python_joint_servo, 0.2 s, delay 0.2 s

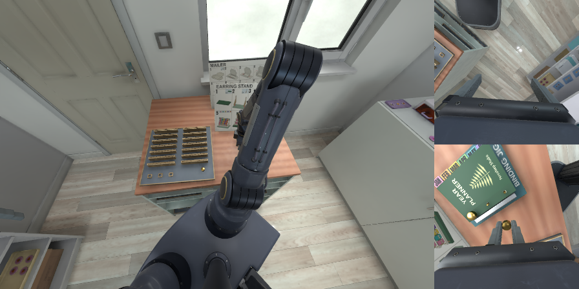R joints 46 14 -9 124 -20 27 -67, 233 -456 90, 0 1 -100, -48 87 0, 19. L joints 3 19 -9 82 -17 76 -8, 471 358 301, 0 0 -100, 0 100 0, 110. Torso joints 574. Base. Head -46 56. Camera 22 -52 756, 39 -40 -83, -72 -69 0
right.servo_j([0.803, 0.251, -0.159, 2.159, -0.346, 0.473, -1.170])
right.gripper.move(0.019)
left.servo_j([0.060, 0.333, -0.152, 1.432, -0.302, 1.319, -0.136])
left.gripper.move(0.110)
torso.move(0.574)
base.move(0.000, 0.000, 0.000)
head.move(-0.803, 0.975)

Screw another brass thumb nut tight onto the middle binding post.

right.servo_j([1.019, 0.300, -0.083, 2.023, -0.259, 0.522, -1.631])
right.gripper.move(0.000)
head.move(-0.802, 0.975)
